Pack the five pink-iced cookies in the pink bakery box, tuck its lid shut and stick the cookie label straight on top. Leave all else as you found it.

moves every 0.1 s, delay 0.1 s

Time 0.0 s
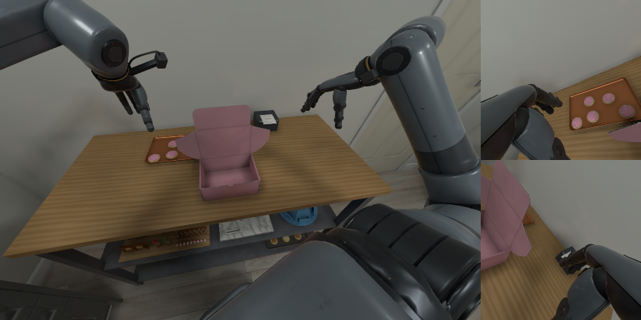C545 R559563357500600500446500584096t517487622i529606624m506607625r482607621e608576283 L429558347500600500555500416096t517513622i529394623m506393625r482393621e396522250 E468546

hold
Lm500502500
Lm500519499r501511502
Lm500544486r504542495
Li500501500m500556464r505563468
Lm500543457r504553450
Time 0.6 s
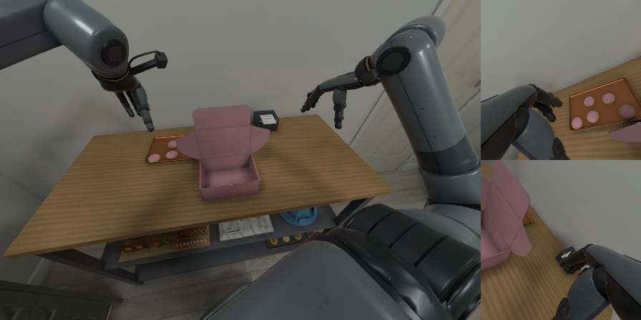C545 R559563358500600500446500584096t517487622i529606624m506607625r482607621e608576283 L429558347500600500555500416087t517513622i529394624m506425618r484420621e396522250 E468546

Lm500520468r501526455
hold
Lm500502493r500501493
Li500501501m500500495r500499495
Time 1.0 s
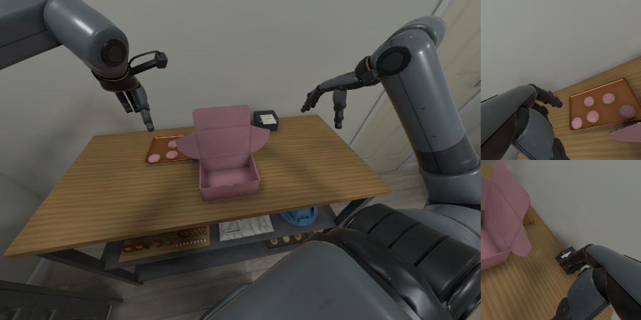C545 R559563358500600500446500584096t517487622i529606624m506607625r482607621e608576283 L429558347500600500555500416071t517513622i529395624m506456579r487461571e396522250 E468546

R499502498t500506502i499494501m500494500r501494500 L502507497500501499500t500494502i499510502
R496505496498499501500t500511502i499489501m500488500r501488500 L505517493501502498500t500490502
R494508495497499502500t500511501i499489501m500488500r501488500 L507525490501503497500i499507501
R494510494498499502500t500512500i499488500m500488500r501489500 L508530489501504496500
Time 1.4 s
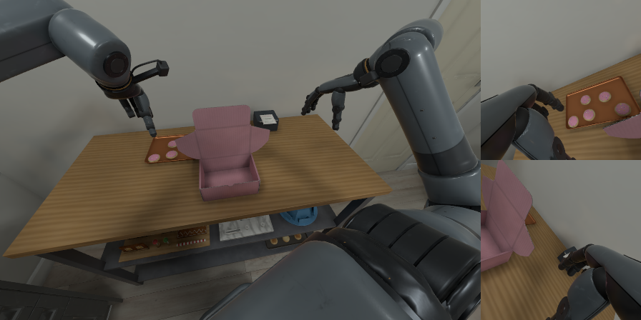C545 R558564356499600498445501584087t517495624i528597625m506599625r483598621e607576283 L431563345502600501553500415059t517506624i528404626m506456575r487460567e394523249 E468546

R494511494498499502500t500510500i499488500m500488500r501488500 L510536488501505496500i500502500
R493511493497498502500t500511500i499489500m500488500r501488500 L513542485502506495500t500492501i499509501m500500498r500500498
R493512493497498502500t500513500i499489500m500488500r501488500 L515546484502506494500t500499500i500501500m500501500r500500499
R493512493497499502500t500511500i499490500m500489500r501490500 L515549484501506494500t500492501i500506501m500500498r500500498
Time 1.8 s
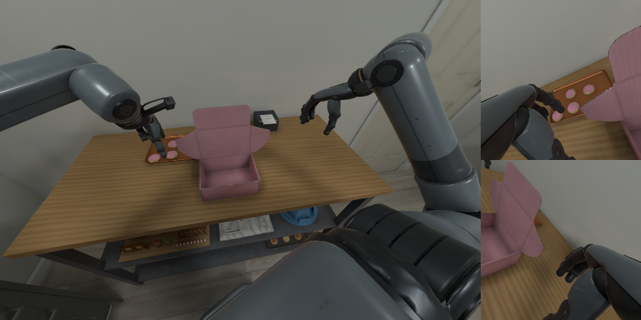C545 R555569354496600494443502582060t517508624i527584625m506584625r484584621e607579281 L436580340509600503546499411051t517500624i528409626m506456574r487460566e389530245 E468546

R493511493497499502500t500509500i500495500m500495500r500495500 L515549485501506494500t500504499i501495499m500500501r500500501
R494511494497498502500t500502500i500496500m500496500r500496500 L517549487502507494500
R494510494t500502500 L517548491502507494500t500505499
R494509494498499501500i500497500 L517546495502506494500
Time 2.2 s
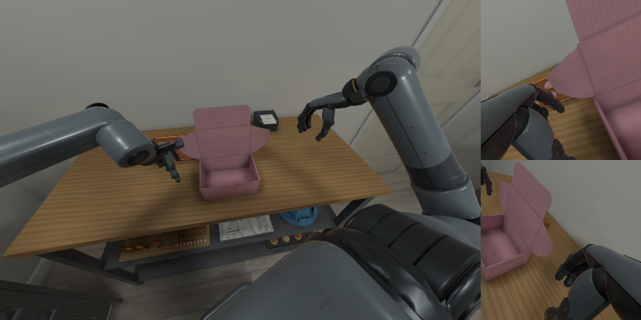C545 R552574351493599490441504581042t517517624i526576625m506576625r485576621e607582279 L444601334518598504537497407054t517501624i528406625m506456575r487460566e385541242 E468546

R495508495497499502500t500507499i500495499m500497499 L515540500501505495500
R495508495498499502500t500501500i500501500m500499500 L513533504501504496500
R495508496498499502500i500502500m500501500 L510526508501503498500
R496508496498499501500m500501500 L508520510501501499500
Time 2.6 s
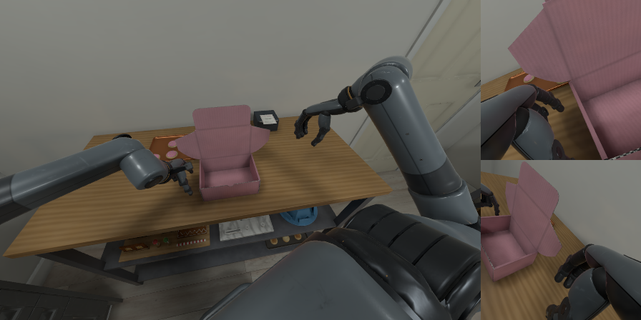C546 R549578348491599487440505580037t517520624i526573625m506574624r485575621e606584277 L450617335525597504530497405055t517502624i528405625m506456575r487460567e386551244 E468546

R497505497499499501500m500501500 L506512509
R499502498
hold
hold
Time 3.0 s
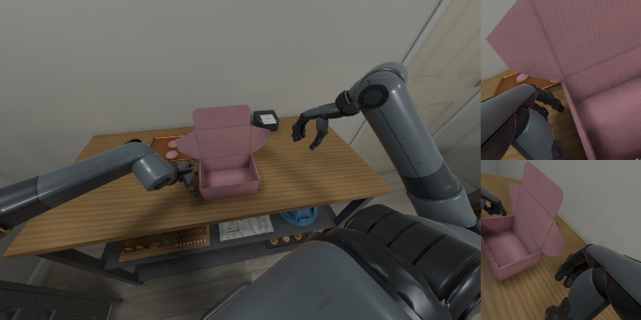C546 R548580347490598485439506579040t517519624i526575625m506575624r485575621e606585275 L452622338525597505530497405055t517502624i528405625m506456575r487460567e388554247 E468546

L500500500
L506499501
L512498502
R500500500 L515497505
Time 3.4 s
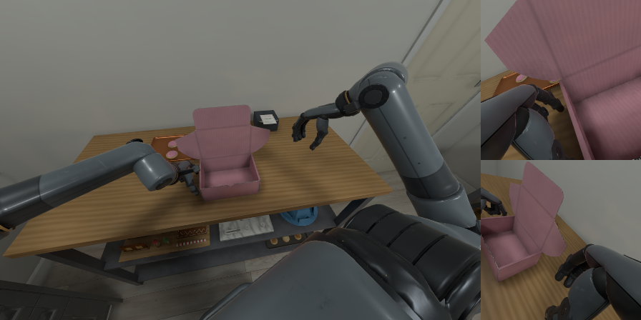C545 R548580347490598485439506579040t517519624i526575625m506575624r485575621e606585276 L454621338525597505530497405055t517502624i528405625m506456575r487460567e389554248 E468546

L516498507500501500500
L519499510500502500500
L522500512500503500500
L525500514500503500500
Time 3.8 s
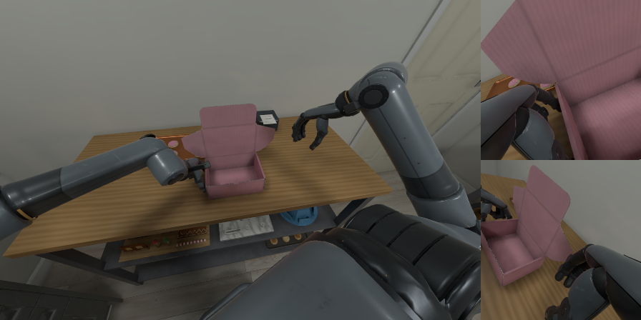C545 R548580347490598485439506579040t517519624i526575625m506575624r485575621e606585276 L461621342525597504528497404055t517502624i528405625m506456575r487460567e393555253 E468546

L528500515501502500500
L529500516501502500500
L529500516500503500500
L527499515500503500500
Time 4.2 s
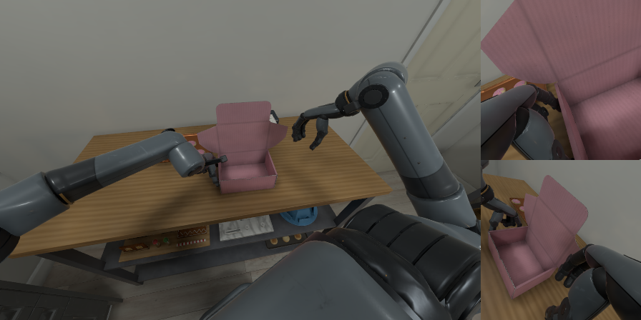C545 R548580347490598485439506579040t517519624i526575625m506575624r485575621e606585276 L473621348525597503524497403055t517502624i528405625m506456575r487460567e402556261 E468546

L523499513501502500500
L519499511501502500500
L517500509
L515500508500501499500
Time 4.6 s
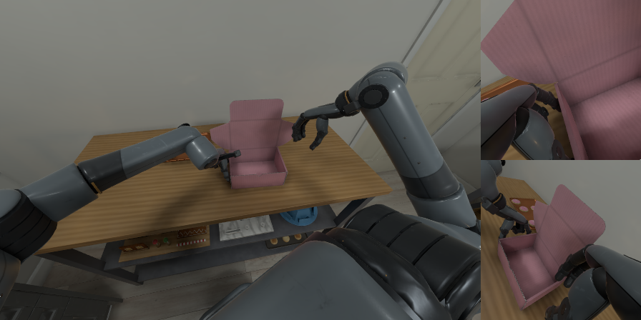C545 R548580347490598485439506579040t517519624i526575625m506575624r485575621e606585276 L483621354525597502521497402055t517502624i528405625m506456575r487460567e411557267 E468546

L512500507500501499500
hold
L500500501
L493500499
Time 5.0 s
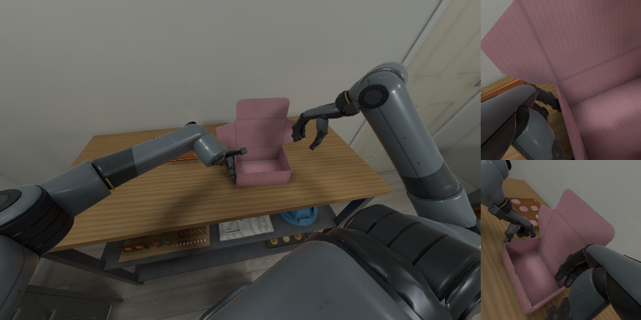C546 R548580347490598485439506579040t517519624i526575625m506575624r485575621e606585275 L487621356526597502519497402055t517502624i528405625m506456575r487460567e416558270 E468546

L490500499
L493500499
hold
hold
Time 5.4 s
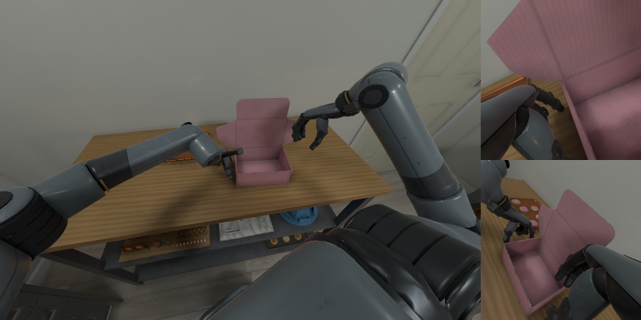C545 R548580347490598485439506579040t517519624i526575625m506575624r485575621e606585276 L484621356526597502519497402055t517502624i528405625m506456575r487460567e414558269 E468546

hold
R500500500
Re501496497 Le501499500
R500501500e500494495 Le501497500
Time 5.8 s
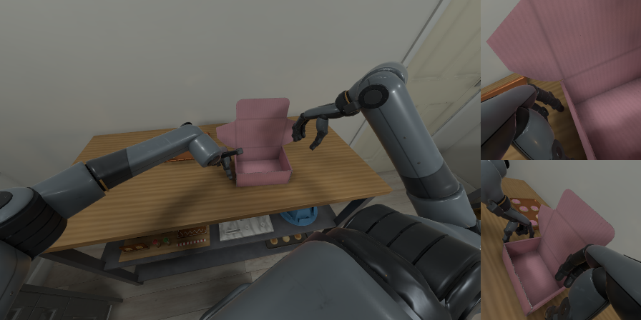C545 R548580347490598485439506579040t517519624i526575625m506575624r485575621e606585276 L484621356526597502520497402055t517502624i528405625m506456575r487460567e414558269 E468546

Re499493494 L500500500e502495500
Re499493493 L500501500e502494500
Re499491492 Le503493500
Re499489491 Le503492500
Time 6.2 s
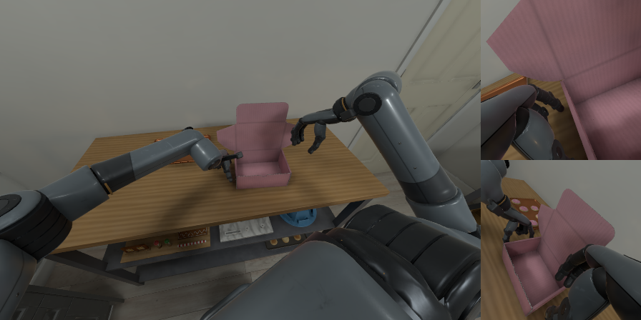C545 R548584347490598485439506579040t517519624i526575625m506575624r485575621e606587273 L484626356526597502520497402055t517502624i528405625m506456575r487460567e414561269 E468546

Re498488490 Le503491500
Re498487490 Le504491499
Re498486489 Le504490499
Re498485489 L500501499e505490499
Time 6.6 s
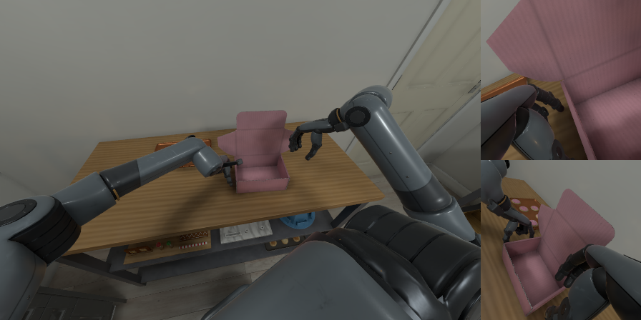C545 R548592347490598485439506579040t517519624i526575625m506575624r485575621e605590269 L484634356526597502520497402055t517502624i528405625m506456575r487460567e416565269 E468546

Re498484489 Le505489499
Re498484490 Le505489499
R500501499e498485490 Le505490499
Re498485491 Le505490499
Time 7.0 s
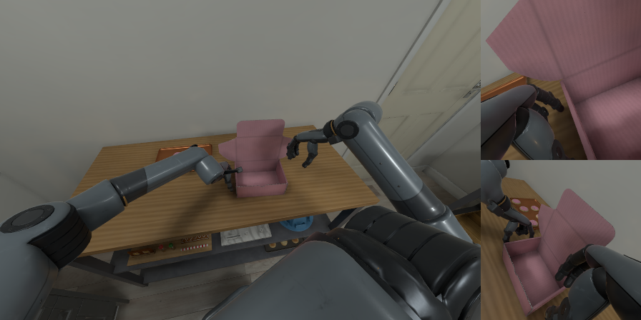C545 R548601347490598485439506579040t517519624i526575625m506575624r485575621e604592264 L484643356526596502520497402055t517502624i528405625m506456575r487460567e418569269 E468546

R501500500e498485492 Le506490499
Re497485493 L500499500e506491499
Re497485493 Le506491499
Re498484493 Le506490499
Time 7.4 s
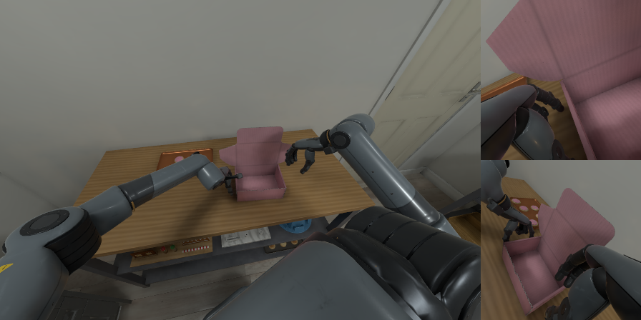C545 R548610347490598485439506579040t517519624i526575625m506575624r485575621e604594261 L484651356526597502520497402055t517502624i528405625m506456575r487460567e420573268 E468546

Re498485494 L500500499e506491499
R500499499e498489496 Le505494499
Re498493497 L500499500e503496499
R500499500 Le503498500
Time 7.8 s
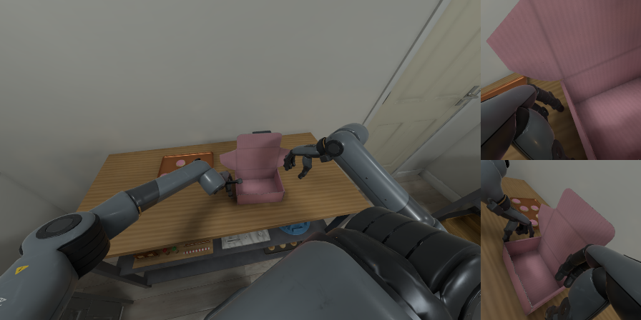C545 R548616347490598485439506579040t517519624i526575625m506575624r485575621e603594258 L484657356526597502520497402055t517502624i528405625m506456575r487460567e423576268 E468546

hold
hold
hold
R499499500 L499499499
R498499500 L498499499 B500500499
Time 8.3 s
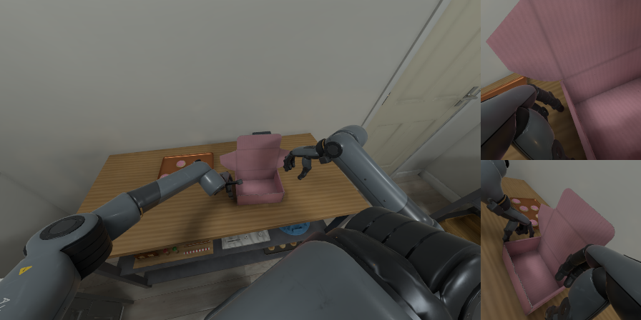C545 R548617347490598485439506579040t517519624i526575625m506575624r485575621e602594257 L484658356526597502520497402055t517502624i528405625m506456575r487460567e424577268 E468546

B500500497
B501500495
R499500500 L499500499 B501500494
R498500500500499500500 L498500498500499500500 B501500493
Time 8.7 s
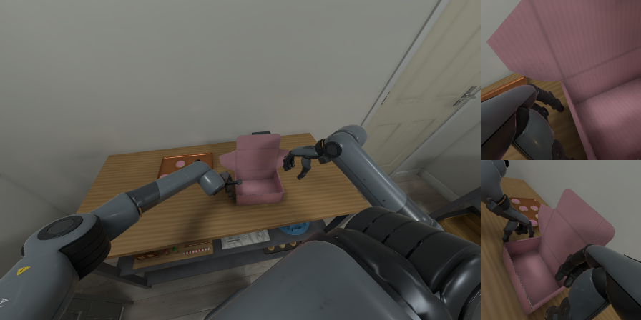C545 R548617347490598485439506579040t517519624i526575625m506575624r485575621e603594258 L484658356526597502520497402055t517502624i528405625m506456575r487460567e423577268 E468546

R496500500 L496500498 B501500492
R495500500500499500500 L494499498500499500500 B501500490
R494499501500498500500 L493500497500499500500 B501500489
R493499501 L492500497500498500500 B502500488
